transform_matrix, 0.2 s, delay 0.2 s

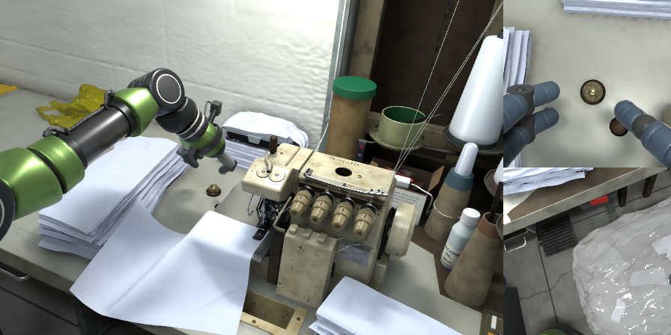R 608 -21 157, 41 39 -82, 52 -84 -15, 126, tips 0 -75 146, 12 74 147, -12 74 147. L 621 666 96, 25 51 -82, 74 -64 -18, 43, tips 0 30 145, 12 -30 147, -12 -30 147. Camera 433 -81 569, 30 79 -53, 94 -33 3
right matrix: 0.753 0.517 0.408 0.608 0.365 -0.843 0.394 -0.021 0.548 -0.147 -0.824 0.157; gripper: 0.126; thumb: 0.000 -0.075 0.146; index: 0.012 0.074 0.147; middle: -0.012 0.074 0.147
left matrix: 0.621 0.743 0.248 0.621 0.566 -0.644 0.515 0.666 0.543 -0.179 -0.821 0.096; gripper: 0.043; thumb: 0.000 0.030 0.145; index: 0.012 -0.030 0.147; middle: -0.012 -0.030 0.147

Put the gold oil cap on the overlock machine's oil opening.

right matrix: 0.752 0.517 0.409 0.608 0.365 -0.843 0.395 -0.021 0.549 -0.148 -0.823 0.157
left matrix: 0.621 0.743 0.248 0.639 0.566 -0.645 0.514 0.691 0.542 -0.179 -0.821 0.059; gripper: 0.023; thumb: 0.000 0.017 0.142; index: 0.012 -0.019 0.144; middle: -0.012 -0.019 0.144
